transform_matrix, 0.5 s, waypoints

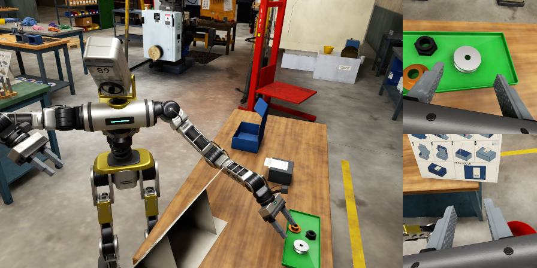R 415 -209 337, 32 70 -64, 91 -42 0, 40. L 598 573 74, 60 47 -64, 62 -78 0, 72. Base. Camera 1277 13 887, -85 25 -47, 27 96 4
right matrix: 0.266 0.909 0.321 0.415 0.584 -0.417 0.697 -0.209 0.767 0.002 -0.642 0.337; gripper: 0.040
left matrix: 0.505 0.620 0.600 0.598 0.399 -0.785 0.475 0.573 0.765 0.000 -0.644 0.074; gripper: 0.072
base: 0.000 0.000 0.000

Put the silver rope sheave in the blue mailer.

right matrix: 0.267 0.909 0.321 0.416 0.584 -0.417 0.697 -0.209 0.767 0.002 -0.642 0.337
left matrix: 0.505 0.622 0.599 0.639 0.400 -0.783 0.476 0.613 0.765 -0.001 -0.644 0.027
